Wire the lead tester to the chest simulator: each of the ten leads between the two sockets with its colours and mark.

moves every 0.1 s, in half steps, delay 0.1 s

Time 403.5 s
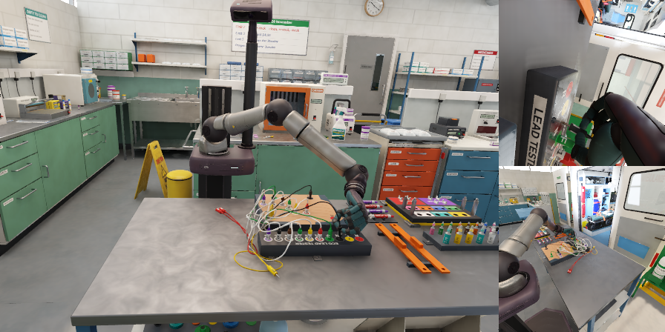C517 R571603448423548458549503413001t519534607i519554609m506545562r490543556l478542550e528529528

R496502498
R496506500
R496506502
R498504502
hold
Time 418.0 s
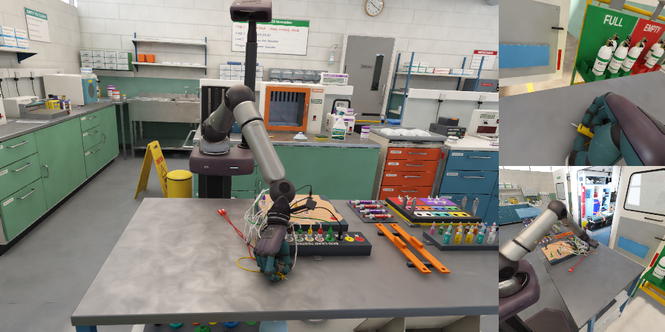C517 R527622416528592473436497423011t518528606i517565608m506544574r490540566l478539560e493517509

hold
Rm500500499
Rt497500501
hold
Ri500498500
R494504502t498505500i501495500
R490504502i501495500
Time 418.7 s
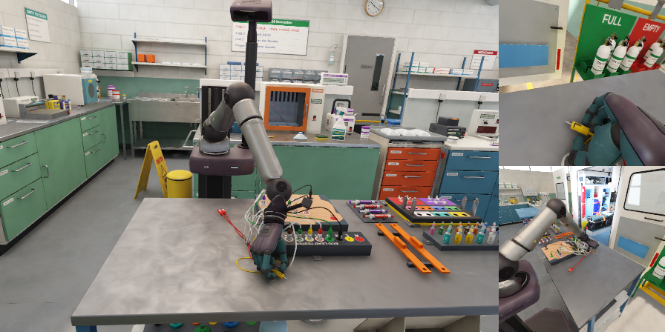C517 R525622418528592473436497423011t519528607i517565608m506544574r490540566l478539560e492515510

R488504500i501494499
Ri500494500
Rt498503500i500495500
Rt498498499i500495500
Rt499499499i500499499
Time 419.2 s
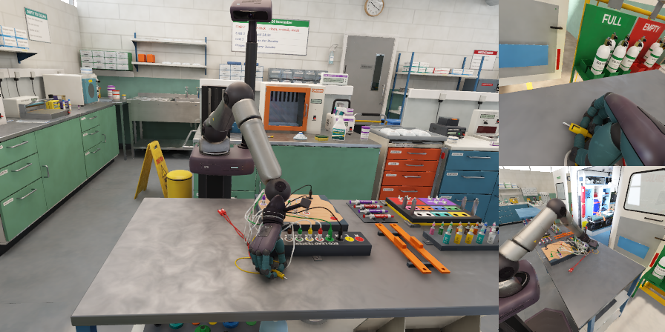C517 R524622417528592473436497423003t519532607i518557608m506544574r490540566l478539560e492515510

Rt499504498i501495497m500500499r500500499l501500499
Rt500508497i502493495m500500497r500500497l501500497
Rt500510496i502491495
Rt500509496m500500497r500500497
R496498502i501491495m500500497r500500497l500500498
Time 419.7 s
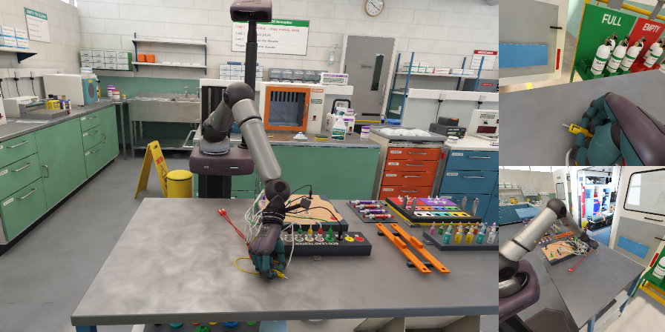C517 R524622417528592473436497423000t519534606i520555607m506544571r490540563l479539557e492515510

Rt500509496m500500497l500500498
Ri501490495m500500497r500500497l500501498
Rm500500497r500501497l501501498
R498498504m500500497l500501498
Rt500509496m500500497r500501497l500501498
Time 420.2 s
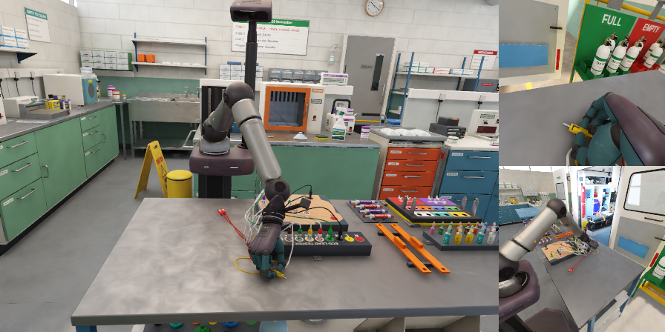C517 R523622417528592473436496423000t519534606i519555608m506544567r490540560l479540554e492515510

Rt500508496i502491495m500500497l500500498
Rt499505498i501494497m500501498r500501498l500501498
Rt499504498
R498494502t500507497i501492496r500502499
R498488502
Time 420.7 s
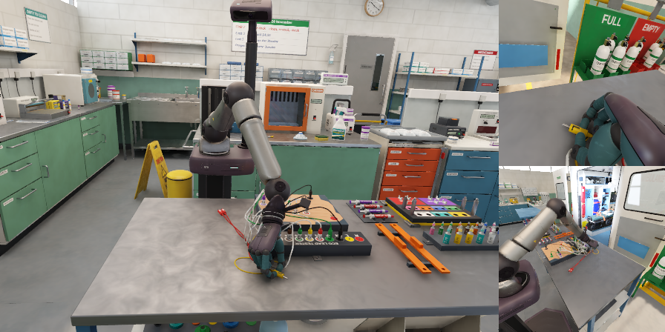C517 R523622417528592473436496423000t518534606i519555608m506544563r490542556l478542551e492515510

R502470502
R506450500
R522424498498492498500t500508496
R544404497498480498500
R572396499500466496500
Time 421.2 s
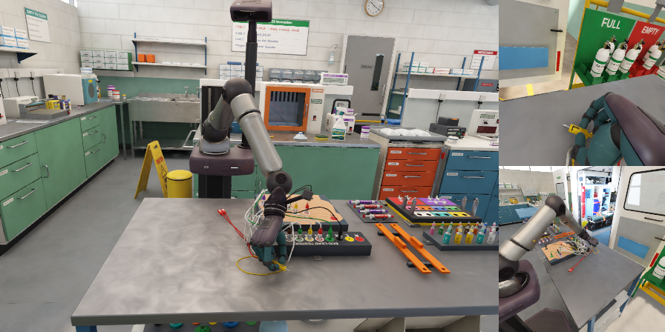C517 R525614417528592473437496422000t518534606i519555608m506545563r490543556l478542551e490511512

R594398503500454496500e470474510
R608418519500442494500e470482506
R615444543498434492500t501509495i502490494
R617470565498430488500t501511494i502489493
R615486577500428484500t501513493i501487492
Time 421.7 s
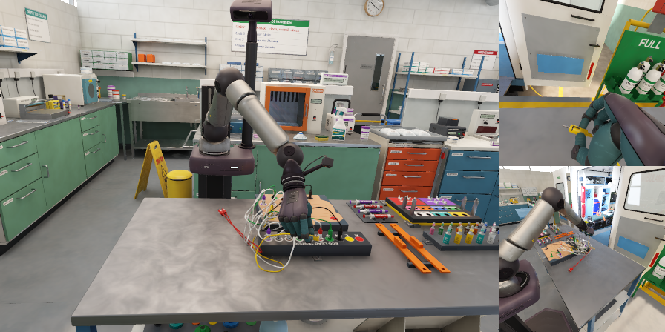C517 R546595421539591485469498405000t518534606i520555609m506545563r490543556l478542551e483504514

R609496581502432482500t501514492i500486491
R601500577502438482500t501516491i502485490
R597502575504444480500t502516491i503484490
R599502573504448480500
R593502569506458482500
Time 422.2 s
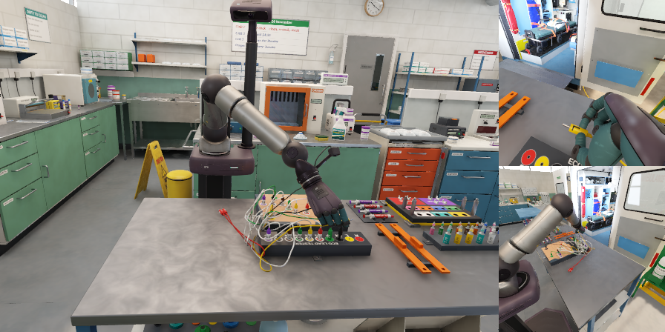C517 R574593441553584512523500403000t518534606i519554609m506545563r490543556l478542551e470516505

R587502565506468484500e500576464
R571504555504478490500t501514492i503487491e518548480
R555506543502488494500t501509495i502491494m500501499
R528504528498494504500t501508496i502492495
R504500512492496518500
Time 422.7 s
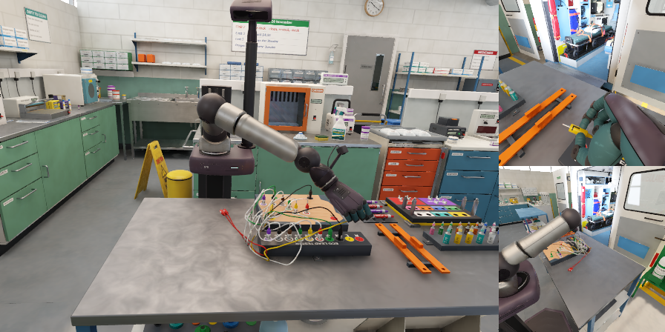C517 R590594453556579525541500409000t518534607i519554609m506545563r490543556l478542551e471525500

R486494500484494534500t500508496
R482492496477490548500
R480494494471488560500
R482496496465488566500t501509495
R482498496463488568500t501511494i501490493
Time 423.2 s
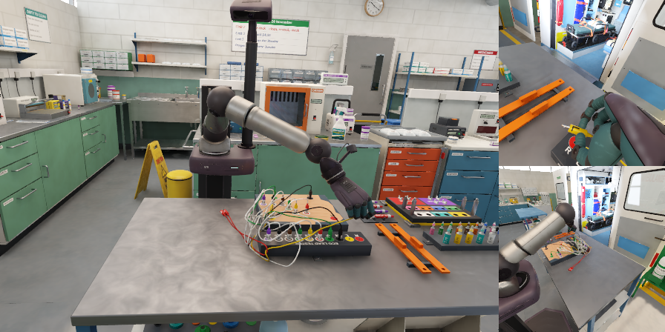C517 R587594453526596514548500412001t518534607i520554609m506546562r490543556l478542551e483517506

R484498498461488566500t501512493i501488492
R484500498461488566500t501514493i502487492
R486504500459488567500t502515492i503486491
R486508500457488565500t502516491i504484489e591504541
R486512500457488563500e589512541
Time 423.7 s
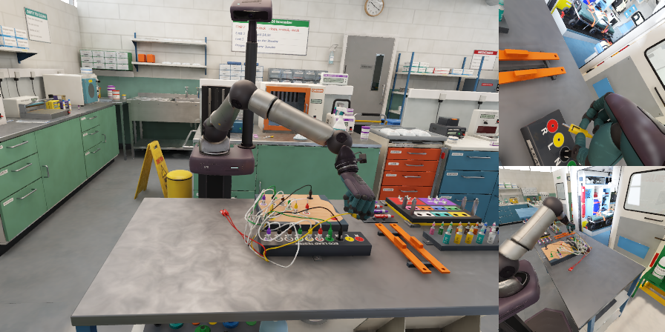C517 R582595451480597486555500417001t518534607i519554609m506546562r490543556l478542551e498513513

R486516500459488557500
R486520500463490550500
R490522502469492540500t501514492i503487491
R494522502476494530500t501509495i502491494
R496516504484496518500t501508496i502492495
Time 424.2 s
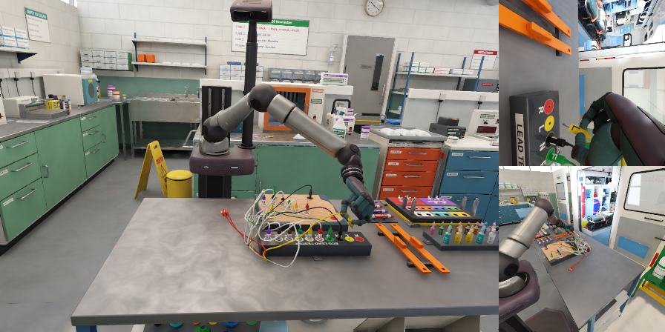C517 R578598449447572456563499422001t518534607i519554609m506546562r490543556l478542551e514516521

R496510502
Rt500508496
hold
hold
R502504504492502510500
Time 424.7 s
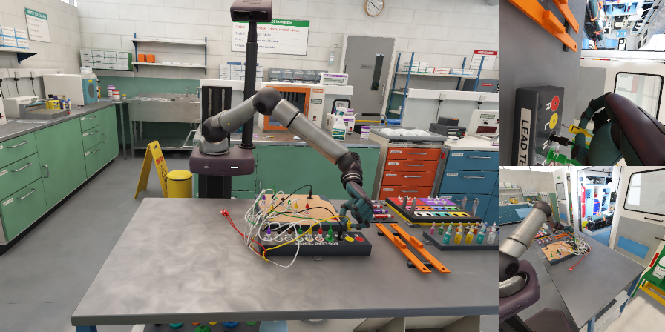C517 R578600449442565450564498423001t518534607i520554609m506546562r490543556l478542551e517519523

R506510504486502520500
R512512506482502526500
R508510506482500524500
R504510506486500516500
R500510504
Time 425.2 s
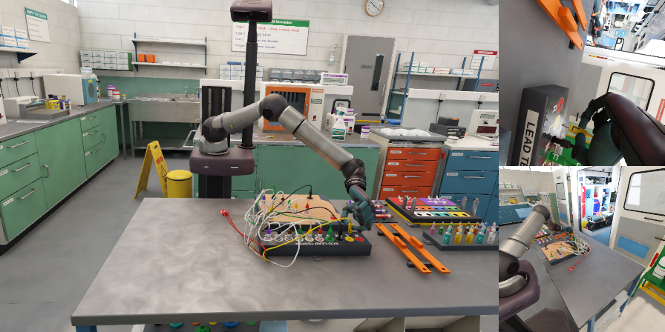C517 R579602449434552446563500423001t518534607i520554609m506546562r490543556l478542551e524525525

R500508502
R498508500
R496506500
R496506502
hold
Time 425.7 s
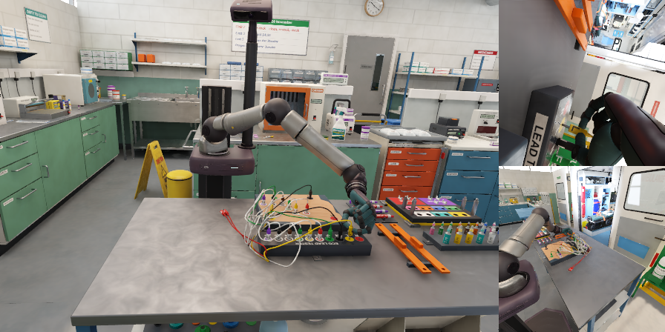C517 R580604449432548444563499423001t518534607i520554609m506546562r490543556l478542551e526528526

Rt502509495i501491494
Rt502510495i501490493m500500501
Rt502512494i500488492
Rt503514493i499487491
Rt503515492i502486491
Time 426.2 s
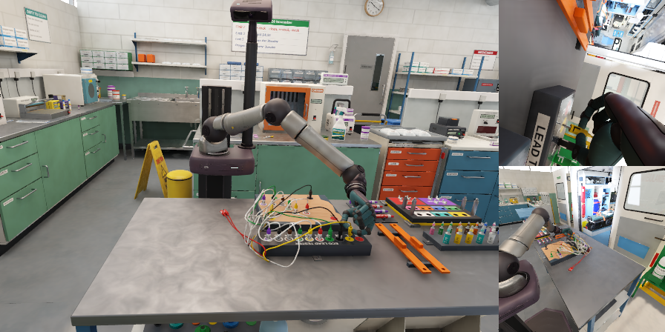C517 R580604449432548444563499423001t517534607i519554609m506546563r490543556l478542551e526528526

Rt503514492
R498496502492500492500t503516491i503485490
R496492502486500484500i503484489
R490492496486500486500
R484496490t502514492i503486491
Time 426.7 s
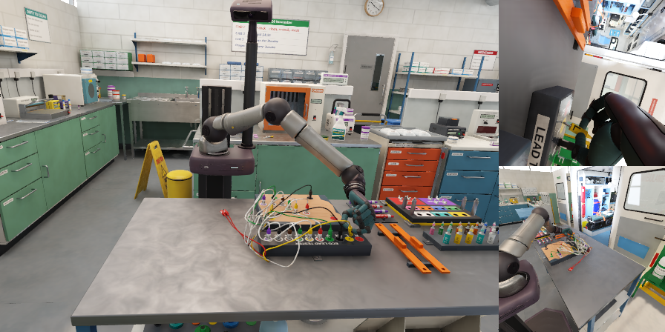C517 R580604449434548442563494423000t518534606i519554609m506546563r490543556l478542551e526527526

R486502490t501510495i502491494m500500499
R490504496t501508497i502492496
R496504500
R498504502t501508496i501492495
Rt501509496i501491494
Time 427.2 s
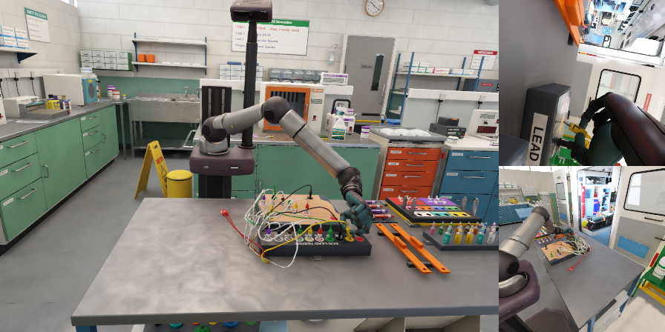C517 R578604447436548441563489423001t519534607i520554609m506546562r490543556l478542551e525527526

Rt501510495i501490493m500500501
Rt501512494i501488492
R498502504t502514492i499486490
Rt503512493i500488492
Rt504514492i502487491
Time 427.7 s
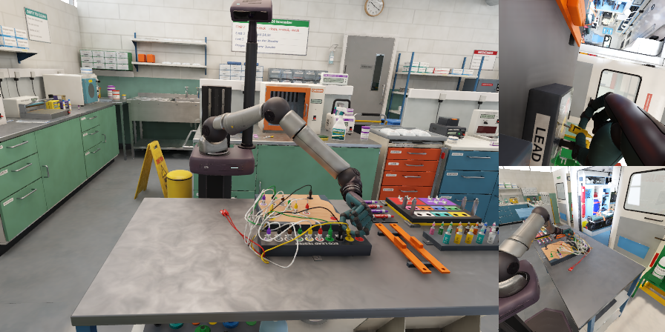C517 R578605447436548441563489423001t517534607i520554609m506546563r490543556l478542551e525527526

Rt504515492i503486491
Rt503517491i503485490
hold
Ri503484489
Ri503484489
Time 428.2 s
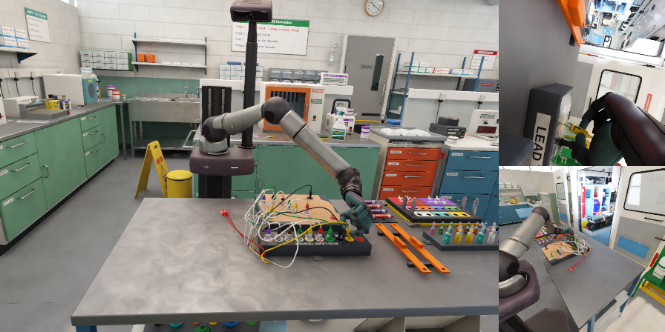C517 R578605447436549441563490423001t518534607i519554609m506546563r490543556l478542551e525527526

hold
hold
hold
hold
hold
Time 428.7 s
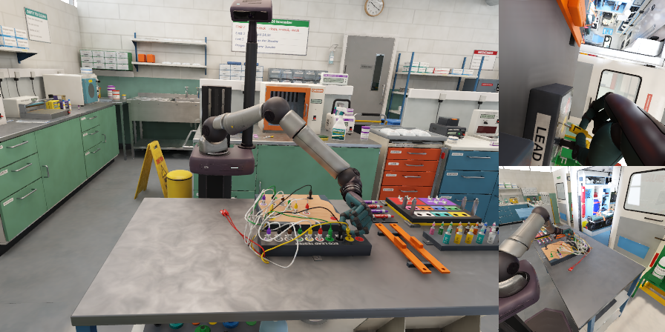C517 R578605447436549441563490423001t517534607i519554609m506546563r490543556l478542551e525527526

hold
R502498506
R508500512
R510500514
R510502512
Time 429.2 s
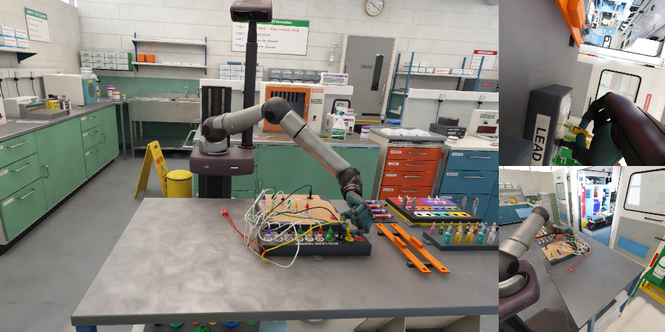C517 R578605448436548441563489423001t517534607i519554609m506546563r490543556l478542551e526527526

R508502510
R508504510
R506504508
hold
hold
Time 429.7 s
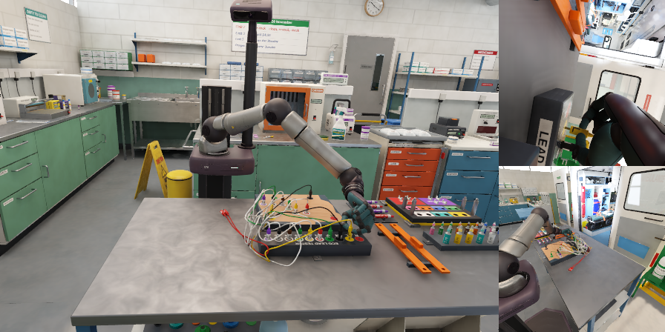C517 R580605450436548441563489423001t517534607i519554609m506546563r490543556l478542551e527528527

R500502504
hold
Rt505519488i504482486
R500502504t506524483i506478481
R500504504t506525483i506477481
R500508504
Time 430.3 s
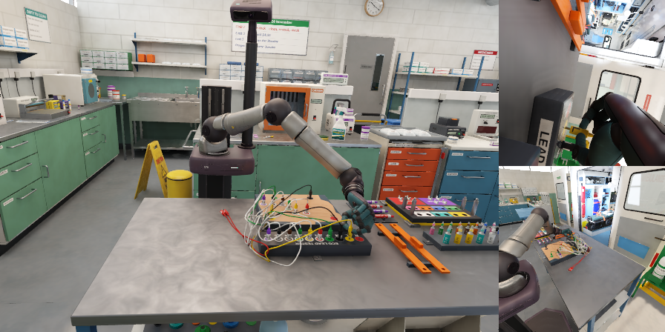C517 R580605450435548441563489423001t517534607i519554609m506546563r490543556l478542551e527528527

R500512506500500498500
R498514506502500496500t505525482
R498516506504500492500i506477480
R498520506506498490500
R498524506508498492500
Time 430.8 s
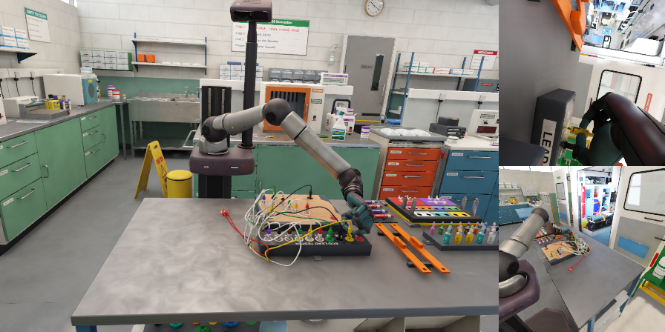C517 R580606450437550441563488423000t517535607i519554609m506546563r490543556l478542551e527528526

R498528506506498494500
R500530506t505524483
hold
hold
hold
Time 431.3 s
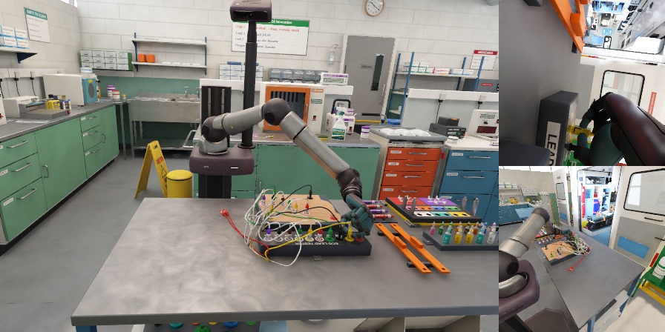C517 R580608450439554442563488423000t515535606i518555610m506546563r490543556l478542551e526528525

R500512504t506522485i506477481
R502504502t505518489i505480485m500500499r499500499
R502498502t504514492i503484489l500500499
R500494502t504510495i503488492
Rt503508495i502490493
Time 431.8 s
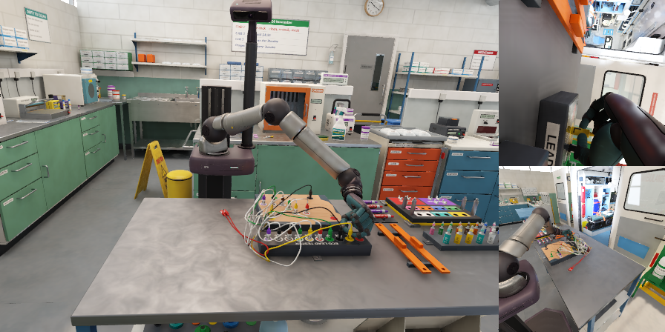C517 R580608450439554442563489423000t515535607i519555610m506546562r490543555l478542550e526528525

R500496504500500500500t503507496i502492495
Rt502506496i501493495l500500501
Rt502505497i501494496
Rt501505497m500500501r500500501
Rt501504498i501496497
R500494504t500501499i500498499r500500499
R504490506t500499500i500501500m500500499r500500499
R512472514t500496501i500503500m500500499
